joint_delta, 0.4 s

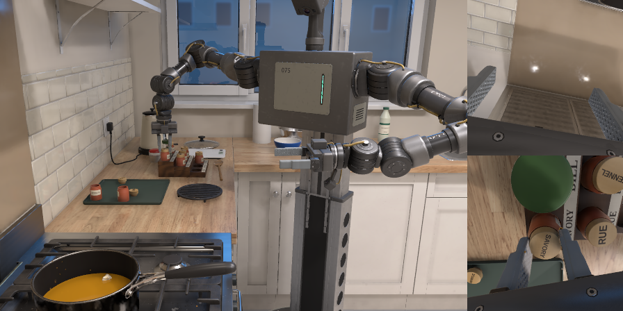R joints 62 115 -95 113 -57 0 39, 145 -656 1032, 0 0 -100, -74 67 0, 33. L joints 67 62 -100 124 20 -6 65, 531 156 1209, 60 -80 -3, 80 60 0, 109. Torso joints 898. Base. Camera 1454 673 1496, -78 -57 -26, -59 81 1

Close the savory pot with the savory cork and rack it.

R500499498500501499501514 B500500500
